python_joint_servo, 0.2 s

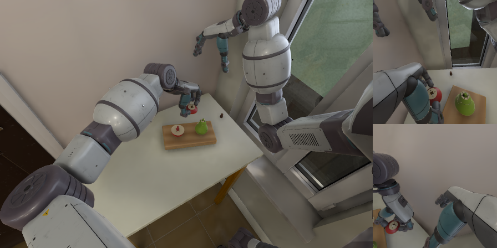R joints 42 19 15 130 25 -115 2, 593 -360 278, 0 0 -100, 100 0 0, 119, tips 21 -14 152, 30 130 154, 6 130 155. L joints 83 12 -81 89 79 -58 -4, 573 -255 87, -27 -1 -96, -21 98 5, 28, tips 24 -25 134, 25 -91 135, 9 -56 78. Torso joints 489. Camera 229 197 723, 38 -47 -79, -72 -69 6
right.servo_j([0.725, 0.340, 0.260, 2.270, 0.439, -2.006, 0.033])
right.gripper.move(0.119)
right.move_thumb(0.021, -0.014, 0.152)
right.move_index(0.030, 0.130, 0.154)
right.move_middle(0.006, 0.130, 0.155)
left.servo_j([1.442, 0.218, -1.414, 1.547, 1.382, -1.012, -0.068])
left.gripper.move(0.028)
left.move_thumb(0.024, -0.025, 0.134)
left.move_index(0.025, -0.091, 0.135)
left.move_middle(0.009, -0.056, 0.078)
torso.move(0.489)

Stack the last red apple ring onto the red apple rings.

right.servo_j([0.725, 0.341, 0.259, 2.269, 0.438, -2.006, 0.033])
left.servo_j([1.443, 0.297, -1.402, 1.617, 1.447, -1.050, -0.142])
left.gripper.move(0.013)
left.move_thumb(0.025, -0.045, 0.127)
left.move_index(0.028, -0.072, 0.128)
